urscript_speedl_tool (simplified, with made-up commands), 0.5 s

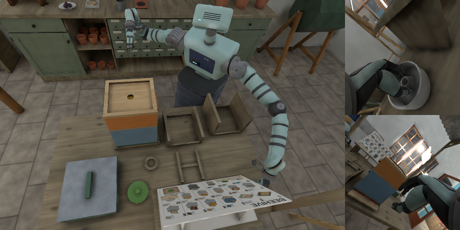R -200 634 912, -2 88 -48, -3 -48 -88, 30, tips 13 18 105, 21 61 105, 5 60 105. L 534 955 186, 0 100 0, 23 0 97, 24, tips 13 -20 104, 20 -57 105, 6 -57 105. Base. Camera 985, 7 82 57, 100 -8 0

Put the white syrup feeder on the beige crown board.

right: speedl(in_tool([0.000, 0.001, 0.001, 0.00, 0.00, 0.00]), a=5)
right: rq_move(159)
right: set_thumb([0.000, 0.000, 0.000])
right: set_index([0.000, 0.000, 0.000])
right: set_middle([0.000, 0.000, 0.000])
left: speedl(in_tool([0.000, -0.001, -0.149, 0.01, 0.01, -0.02]), a=5)
left: rq_move(227)
left: set_thumb([-0.002, -0.002, -0.002])
left: set_index([-0.001, 0.003, -0.001])
left: set_middle([0.000, 0.004, -0.001])
set_base([0.000, 0.000, 0.000])
